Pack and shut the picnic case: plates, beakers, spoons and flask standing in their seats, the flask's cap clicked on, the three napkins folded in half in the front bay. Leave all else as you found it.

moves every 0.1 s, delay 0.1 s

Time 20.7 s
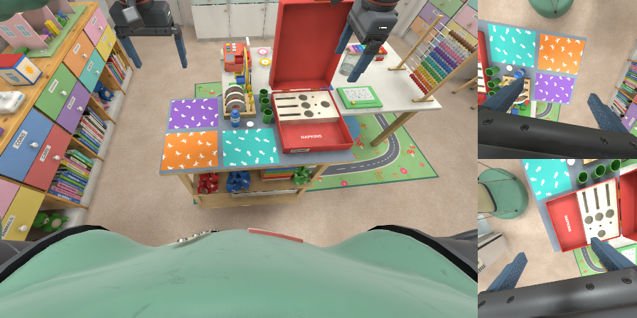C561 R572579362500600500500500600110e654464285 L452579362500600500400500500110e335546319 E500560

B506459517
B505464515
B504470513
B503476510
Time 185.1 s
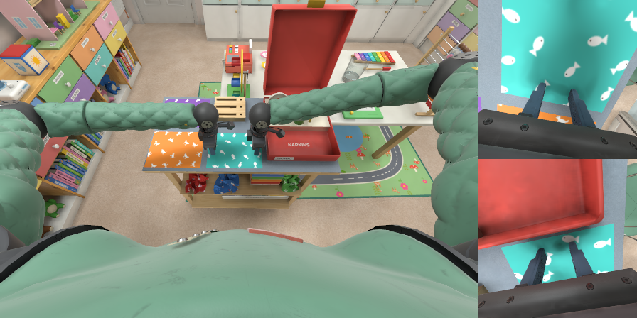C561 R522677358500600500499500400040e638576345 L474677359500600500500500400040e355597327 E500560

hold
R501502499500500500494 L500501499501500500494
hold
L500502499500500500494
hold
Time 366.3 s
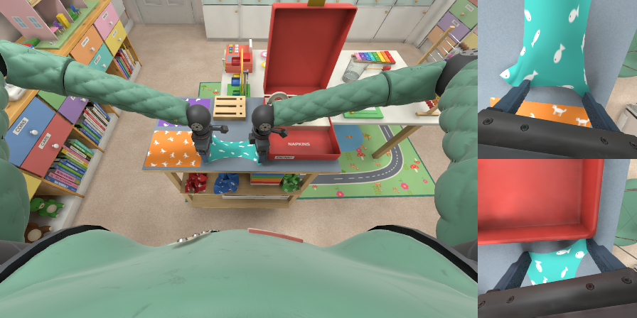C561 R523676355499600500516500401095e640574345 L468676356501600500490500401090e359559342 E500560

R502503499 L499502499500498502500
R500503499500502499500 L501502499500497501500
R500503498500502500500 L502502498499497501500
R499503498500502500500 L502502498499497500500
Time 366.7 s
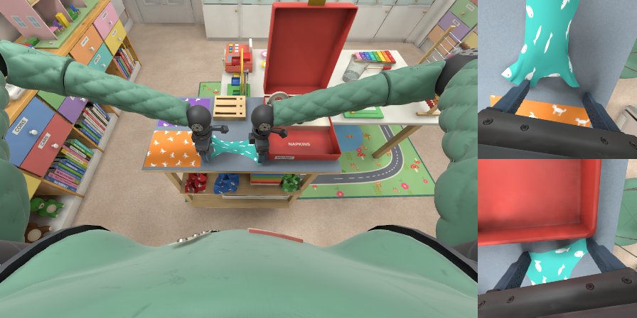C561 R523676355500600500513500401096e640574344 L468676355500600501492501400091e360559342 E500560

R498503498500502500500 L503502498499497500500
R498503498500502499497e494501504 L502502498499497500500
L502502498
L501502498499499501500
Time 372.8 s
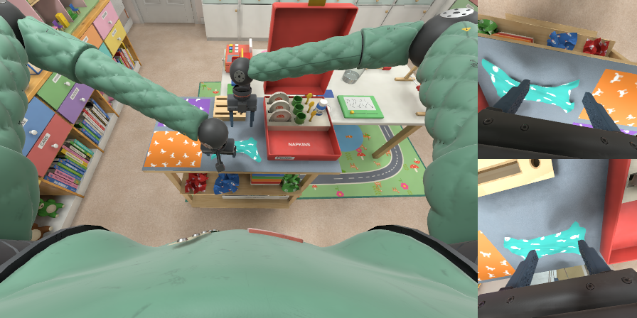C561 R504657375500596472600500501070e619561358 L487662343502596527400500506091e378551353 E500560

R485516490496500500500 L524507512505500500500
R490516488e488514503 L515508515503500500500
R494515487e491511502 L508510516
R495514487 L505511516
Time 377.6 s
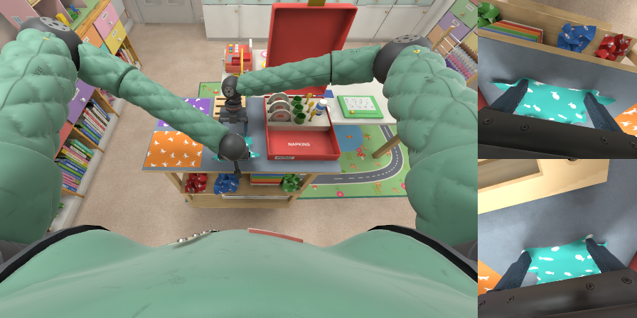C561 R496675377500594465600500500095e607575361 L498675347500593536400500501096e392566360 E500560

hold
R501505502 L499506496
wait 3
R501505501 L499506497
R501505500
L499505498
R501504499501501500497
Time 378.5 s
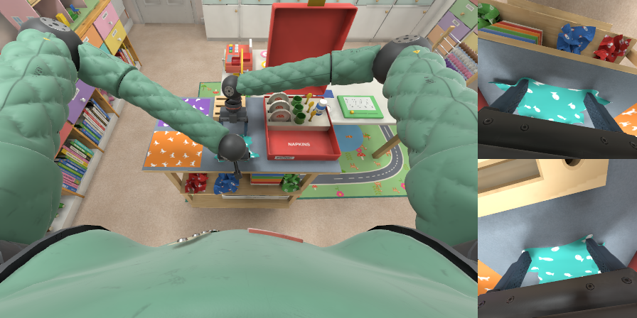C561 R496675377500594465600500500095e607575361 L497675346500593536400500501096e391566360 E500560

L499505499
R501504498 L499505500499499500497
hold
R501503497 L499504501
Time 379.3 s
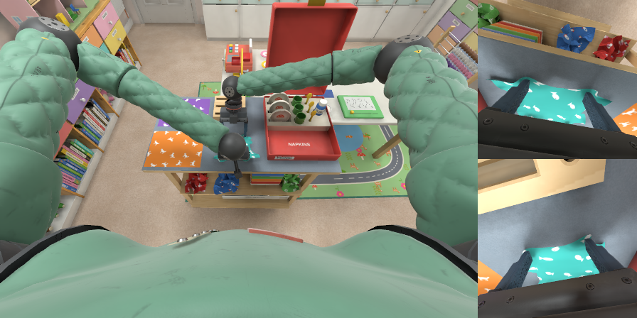C561 R497675376500594466600500499092e608575360 L497675347500594534400500501092e391565359 E500560

R500502497 L500503501
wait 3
R500501498 L500502500
R500499498 L500500500
R500497498 L500498500
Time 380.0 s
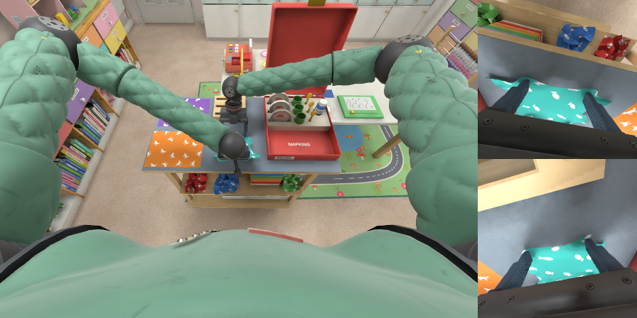C561 R497675375500594466600500499092e608575360 L497675347500594534400500501093e391565359 E500560

R500494499e498498501 L500495499
R500489499e499496501 L500490499
R500485498e499495501 L500486499
R501483498e499496501 L500483498
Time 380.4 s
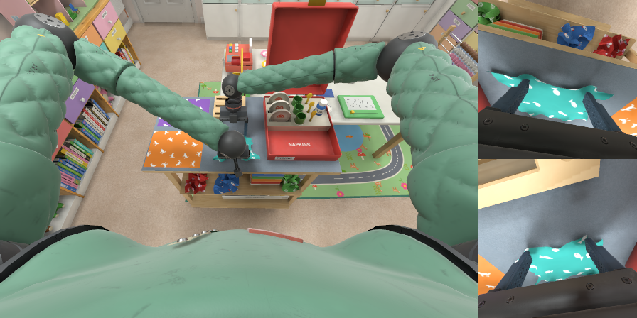C561 R497672375500594466600500499092e609573360 L497673347500594534400500501093e391564358 E500560

R500482499e499496501 L500482498
R500489500e498498501 L500489499
hold
R501500499
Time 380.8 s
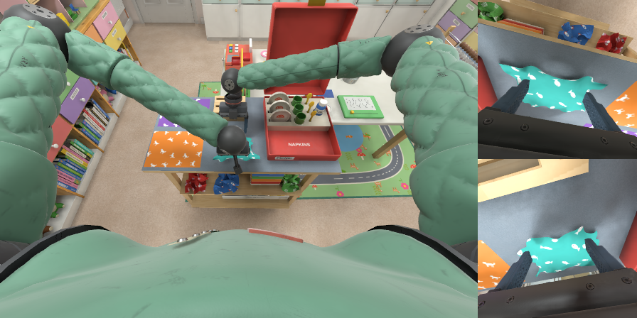C561 R497667375500594466600500499092e610570360 L497667347500594534400500501093e390559359 E500560

hold
R500499498500499500497 L500499499
R496500497500498500500 L497500499
R492502495501496500500 L493502499499499500495
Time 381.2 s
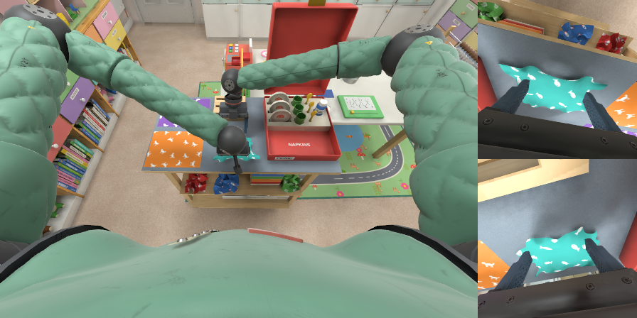C561 R497667375500594466600500500089e610569360 L497667347500594534400500501093e390560358 E500560

R488504494502494500494 L487504499499498500500
R484505492502492500489 L484505499499497500494
R482505491501492500500 L483505499498497500500
R483504491501492500500 L484504499498497500500e485499493
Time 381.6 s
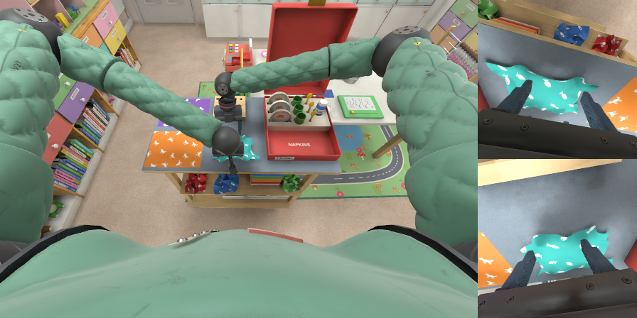C561 R491670372503595468600500509078e605571362 L492670347499595533400500497084e385560356 E500560

R488503494501494501500 L488503500e489498495
R492502495501496501500 L492502499500499500500
R497500497501498500500
R500499499501499500497 L500499499500499500497
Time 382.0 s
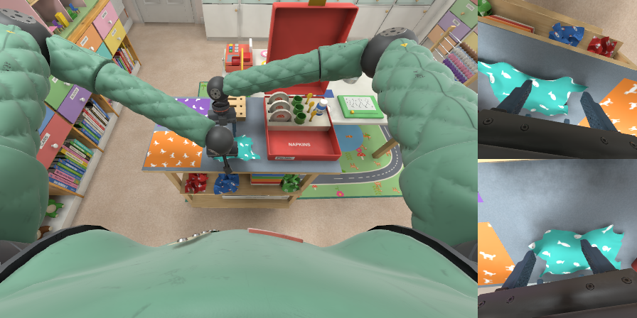C561 R486671370505595469599500517078e599572363 L487671347499595531400500495084e380560354 E500560

L501499499500500500497
R501499499
hold
hold
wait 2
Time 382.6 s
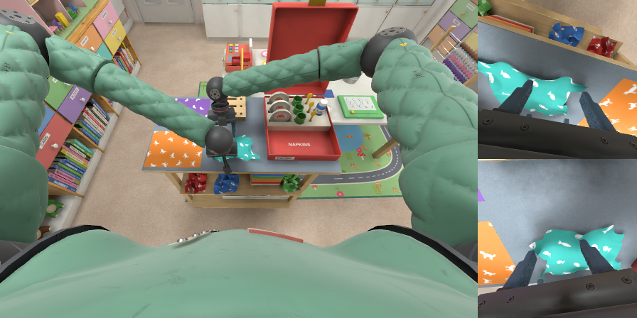C561 R486671370505595470598500517075e599572363 L487671347499595531400500495081e380560354 E500560

hold
L502499499
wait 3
R500503499500499500497e494503501 L501503500499496501500
R500507499500498500500 L501508500499494501500
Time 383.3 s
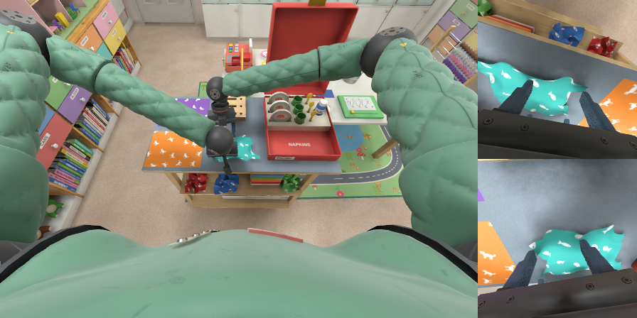C561 R486671370505595470598500517075e599572363 L487671347499595531400500495081e380560354 E500560

R501509499 L501510500500495501500
R501509499 L500508500
R501507499 L501506499500500500500
R501505499 L501505498
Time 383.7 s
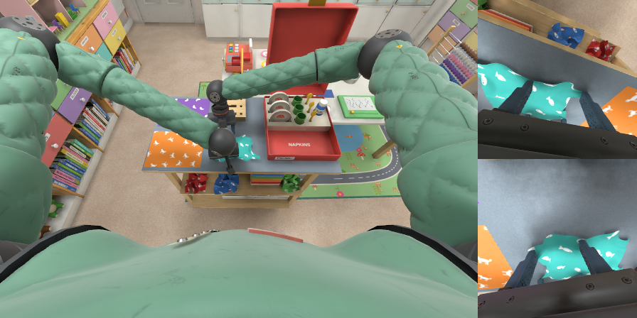C561 R486675370506595470598500519072e597574363 L487675347496595530401499488081e382564354 E500560

R501505499 L500505498
R501505499500500500503
R501505500500501500500 L500505498
R500505501500502500504 L499505497499501501503
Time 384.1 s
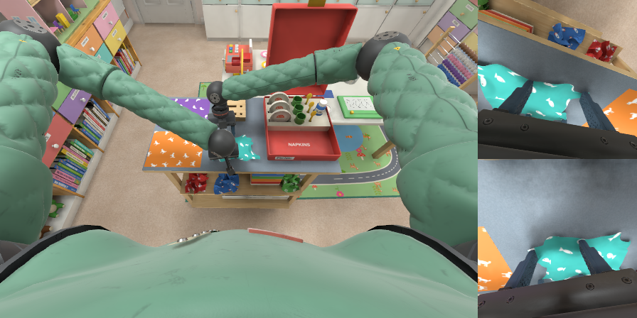C561 R486676371506595470598500519072e597575364 L487676348497595531401500489081e381565355 E500560

R500505502500502500500 L499505496499502501500
R501505502500502500500 L499505496
R501505501500502500500 L498505496499501501500
R501505501500502500503 L498505495499501501500
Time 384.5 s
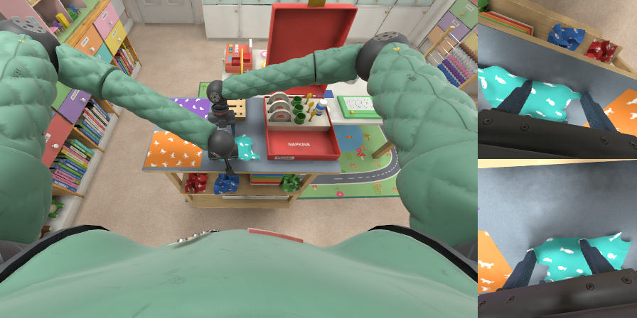C561 R486676372505595469599500516076e597575364 L487676347497595531400500490083e381565355 E500560

R501505502500502500500 L498505495499502501500
R500505502501502500500 L498505495499502501503
R500505502501502500500
R501505502500502500503 L499505496499501501500
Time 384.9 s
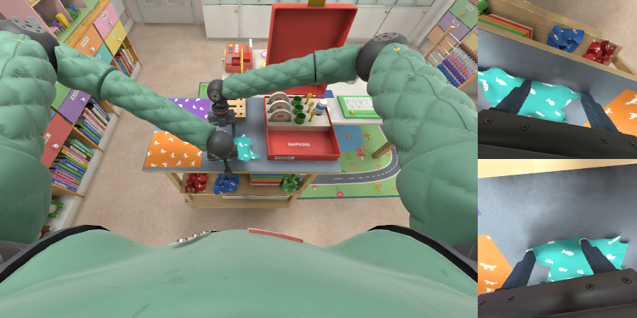C561 R485676373504595469599500514079e597575364 L487676346498595531400500492087e380564355 E500560

R501505502500502500500 L498505495
R501505502501502500500 L498505495499501501503
R500505503501502500500 L498505495500502501500
R500505503501502500504
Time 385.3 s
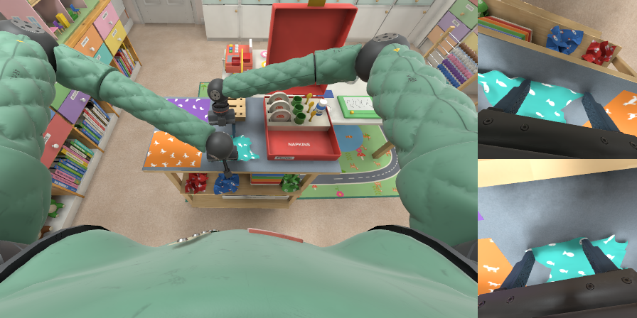C561 R485676374503595469599500511082e597576364 L486676345498595531400500493089e380564354 E500560

R500505502501502500500 L499505496499501501500
R501505502501502500500 L498505495
R501505502500502500500 L498505495499502501500
R500505502500502500503 L498505494499502501504
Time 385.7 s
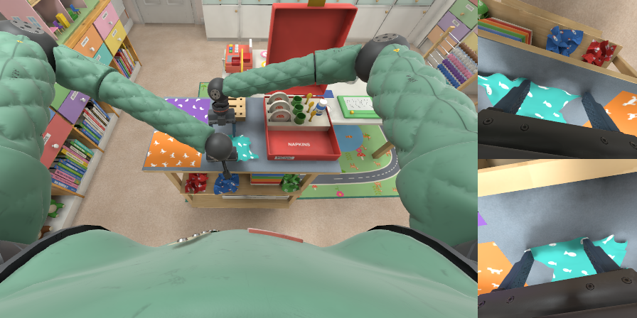C561 R485676375503595469600500508086e597576364 L486676345499595532400501494089e380565354 E500560

R500505502
R500505502501501500500e495502501 L498505494498500501505
R500505502501502500500 L498505494498501501500
R500505503501502500504 L498505494
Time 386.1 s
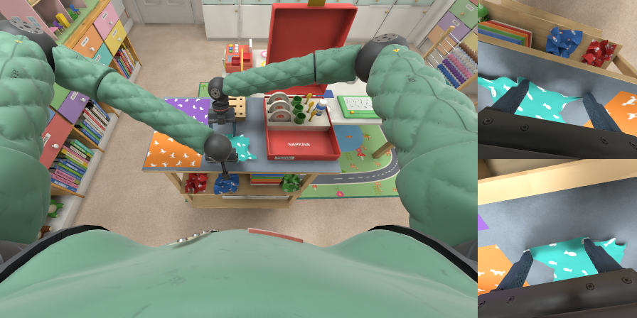C561 R484676376502595469600500506089e596575364 L486676344499595531400501496094e379564354 E500560

R501505502 L498505494
R501505502500502500500 L498505494499500501503
R500505502 L498505494499501501500
R500505502501502500503 L498505494
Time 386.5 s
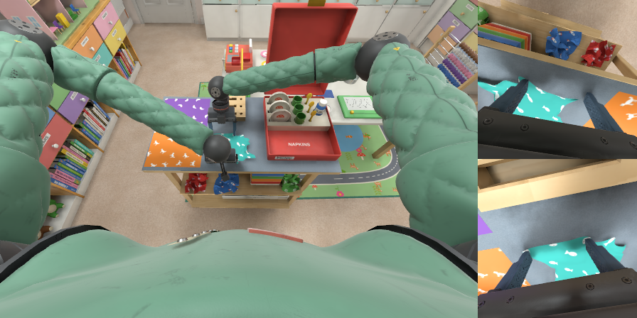C561 R484675377501595469600500504092e596575364 L485676343500595532400500498096e379564354 E500560

R500505502 L498505494
R501505502501501500503 L498505494499500501503
R501505502500501500500 L498505494
R500505501500502500500 L498505494498501501500
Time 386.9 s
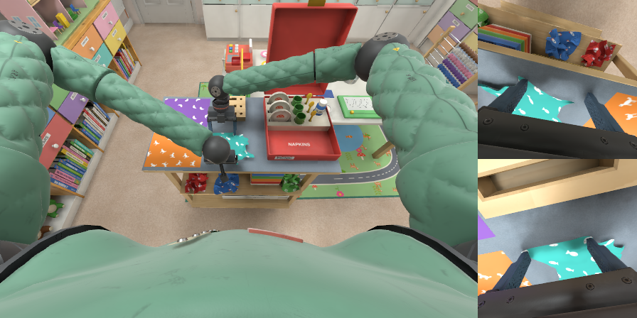C561 R484675379501595469600500502097e596575364 L485676342500595532400500499099e379564353 E500560

R500505502 L498505494
R500505502501501500500 L498505494
R501505501501501500500
R501505500501501500503
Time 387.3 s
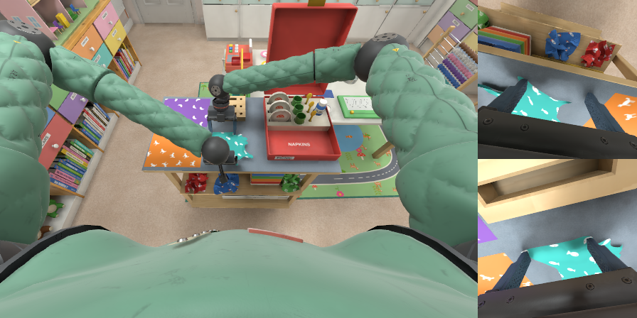C561 R484675379500595468600500500097e596576364 L485676341500595532400500500099e378564353 E500560

R501505500501500500503
R501505500501500500503
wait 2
R501505499500500500500
hold
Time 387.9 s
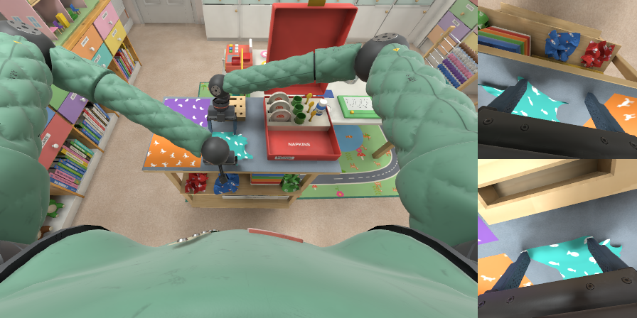C561 R484675380500595469600500499099e596576364 L485676341500595532400500500099e378564353 E500560

hold
L499504497
L499504498
L499504499
L499504500
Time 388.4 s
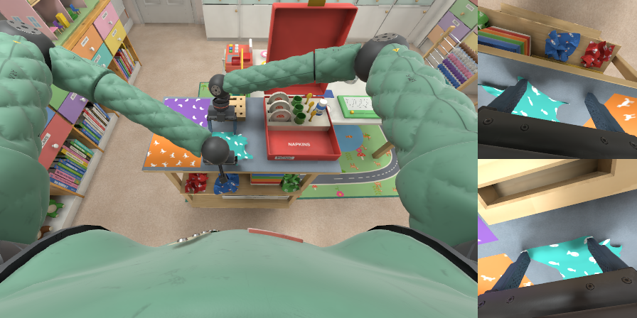C561 R484675380500595469600500499099e596576364 L485676341500595531400500500099e378564353 E500560

hold
L499503501
L499503502
L499503503
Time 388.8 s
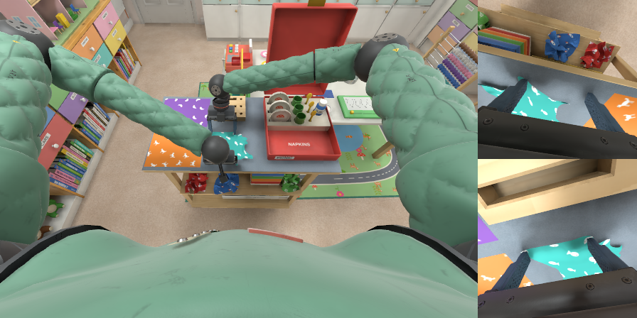C561 R484675380500595469600500499099e596576364 L485676341500595530400500500100e378564353 E500560

L500503503
L500502503e505496503
L500501502e503495503
L500500501e501499501
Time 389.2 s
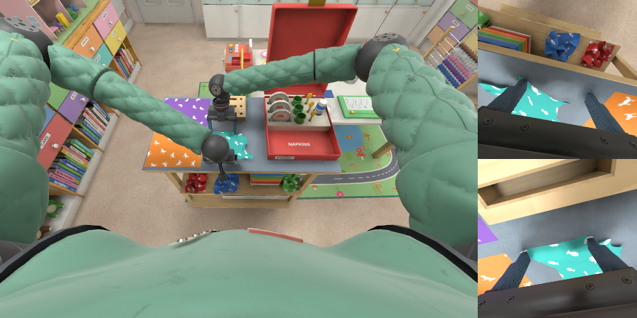C561 R484675380500595469600500499099e597576364 L485676342500595530400500500100e378563353 E500560

L500498501e501498501
L500496500e501497501
L501494499
L501491499
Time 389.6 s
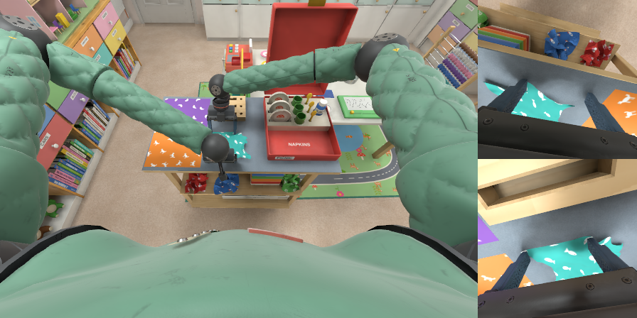C561 R484675380500595469600500499099e597576364 L484675342500595530400500500100e378562353 E500560

L501488499
L501487499500501500491
L503488500500503500500
L506490502500505500476
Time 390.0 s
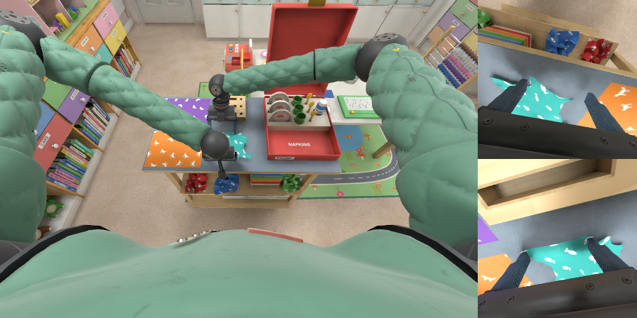C561 R484675380500595469600500499099e597576364 L485670342500595530400500501100e378559353 E500560

L509493503500509500500
L510495504500511500500
hold
hold
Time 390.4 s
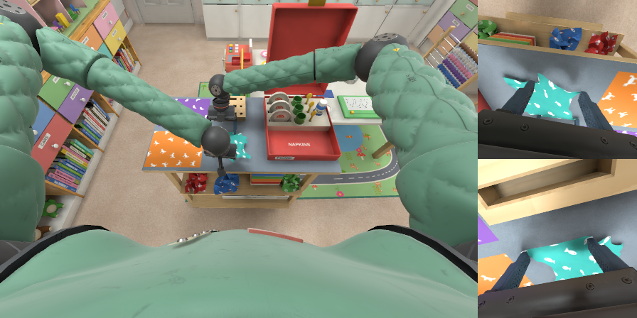C561 R484676380500595469600500499099e596576364 L488668344504595530401500514076e379555354 E500560

L501499499
hold
L501499500501501501500
L500500502501504501500
L500502504500507500496
L500503506500511500500e490502495
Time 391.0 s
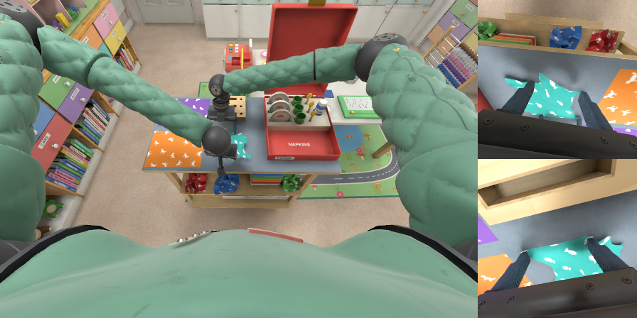C561 R484675380500595469600500499099e596576364 L488668345504595531401499516076e380554355 E500560

L501504507500513500494e485510492
L501504508500514500500e487507493
L500504508500514500500e487505493
L501503506500512500500e490509493
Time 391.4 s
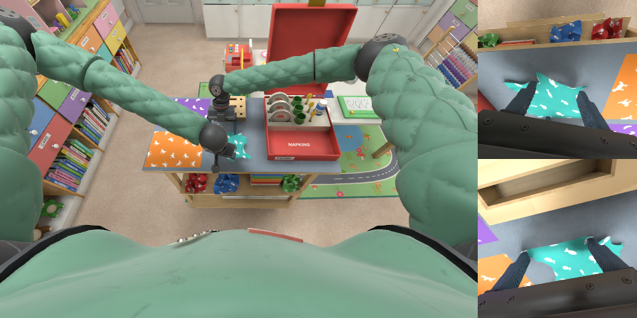C561 R484676380500595469600500499099e597576364 L488670348510595529406499534070e375556352 E500560

L501502505501508500500e491507495
L501501502501504500500e495506497
Le498503499
L501499499500500500500
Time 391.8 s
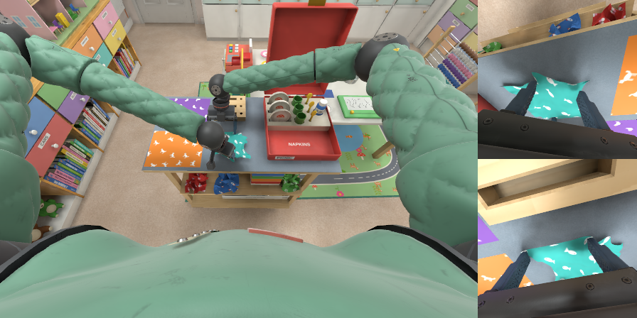C561 R484675380500595469600500499099e597576364 L488671350513595528411499545070e372559350 E500560

hold
L501500500
L500504500
L500508499499500499500
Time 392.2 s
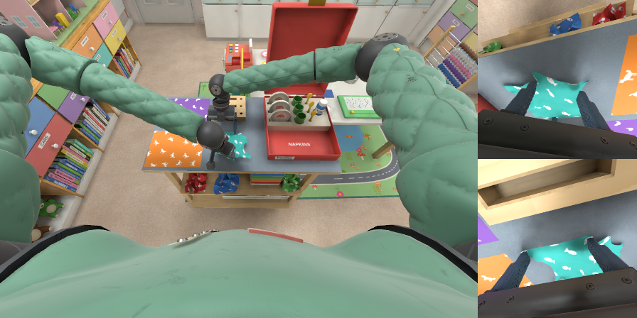C561 R484675380500595469600500499099e597575364 L488671350514595528411499546070e371559350 E500560

L501509499
R501506499 L501508499
L501507499
L501507499
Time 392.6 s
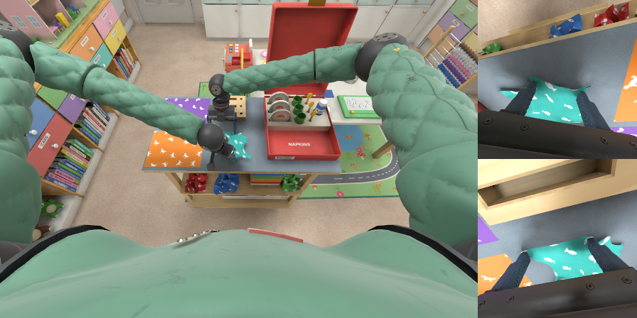C561 R484675380500595469600500499100e597575364 L488675350514595527411501546070e371562349 E500560

L501506499500500500497
L500507499
L500507498499497500500
L500507496499495500503
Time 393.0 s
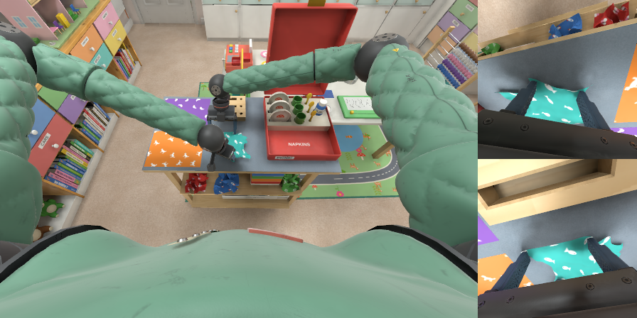C561 R484675380500595469600500499099e596576364 L488675351514595528411500546068e371562350 E500560

L500507495500495500500
R501506500 L499507494500495500506
L499507494499495500500
L499507494499495500500
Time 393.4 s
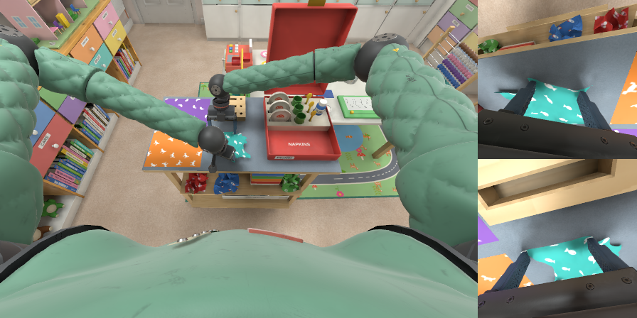C561 R484675380500595469600500499100e596576364 L487675350512595529408500540072e371564349 E500560

R501506500 L499507494499495500500
L499507494499495500504e503506501
R501506500 L499507494499495500500
L499507494498495500503
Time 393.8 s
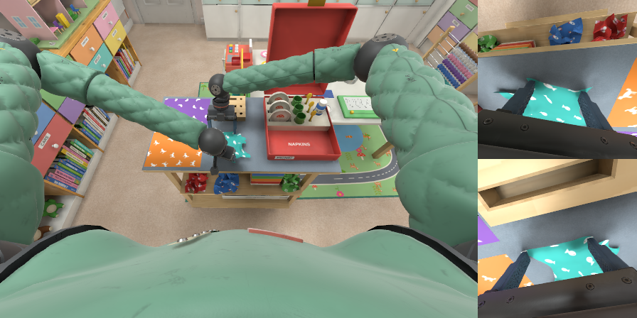C561 R484676380500595468600500499100e596576364 L487675349510595530406500533076e371566349 E500560

R501506500 L499507493498495500500
L499507494499495500500
R501506501 L498507493499496500500
R501506501501500500503 L498507493499496500504
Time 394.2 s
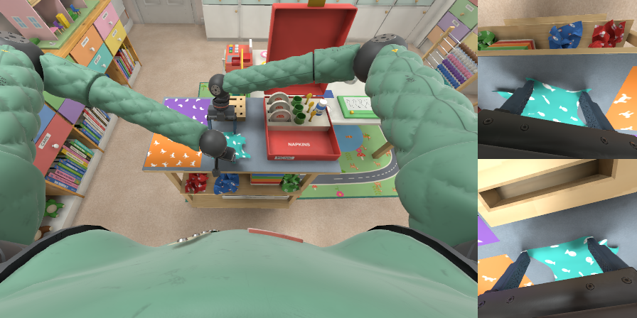C561 R484676381500595468600500499100e596576364 L487676347508595531404500527078e372568349 E500560

R501506500501500500503 L499507493498496500500
R501506500 L499507493498496500503
L499507493499496500500
L499507493499496500503
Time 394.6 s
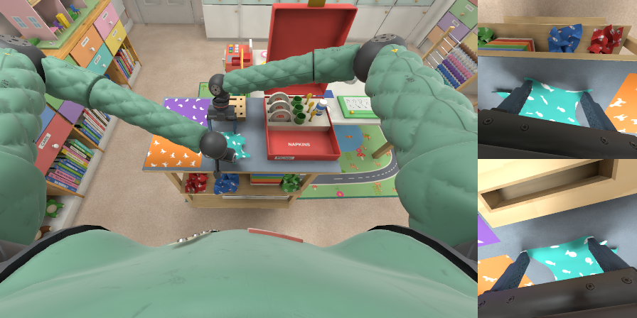C561 R484676381500595469600500499101e596576364 L486676346507595531402500522084e372569349 E500560

R501506501 L499507492498496500500
L499507492498496500503
L498508492498496500500
R501506501 L498507492498496500504
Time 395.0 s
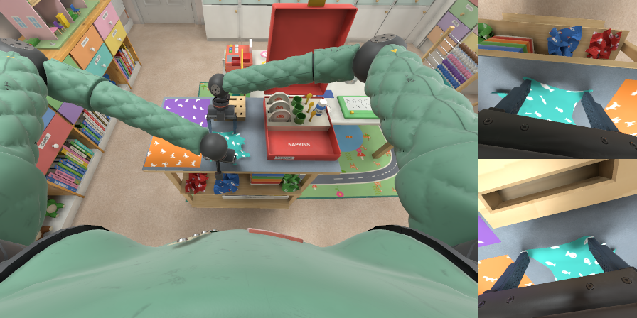C561 R483676381500595468600500499101e596576364 L486676345505595532401500516087e372571349 E500560

L498508492498496500500
L499508492498497500504
R501506502 L499508492498497500500
L498508492498496500504
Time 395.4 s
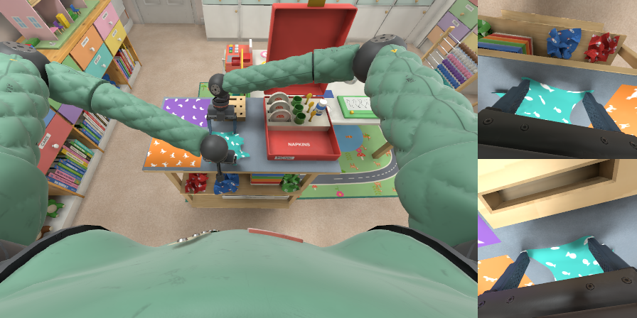C561 R483676381500595468600500499101e596576364 L485676343504595532401500512092e371573348 E500560

L498508491498496500500
L498508491498497500500
hold
hold
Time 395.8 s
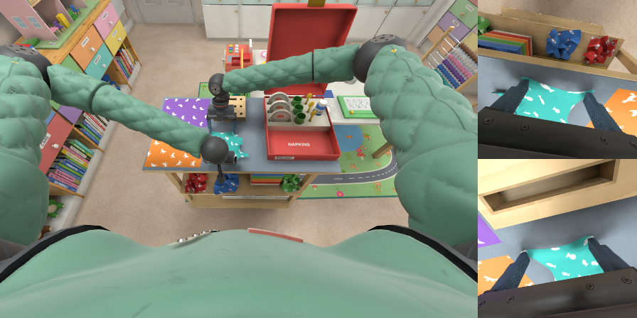C561 R483676381500595468600500499101e595576364 L485676342502595533400500507095e371574348 E500560

hold
R502506503501500500503 L499508493497498500503
R502506504 L499508492497498500504
R502506504 L499508492
R502506504502500500503 L499508493498499500504
